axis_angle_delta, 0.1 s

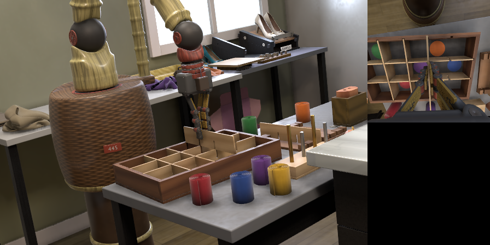R 544 223 99, 0 0 -100, -32 95 0, 3. Camera 2051 -202 498, -95 24 -23, 27 95 -14

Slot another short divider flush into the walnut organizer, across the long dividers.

position: 0.0 0.1 -0.9; gripper: 0.0
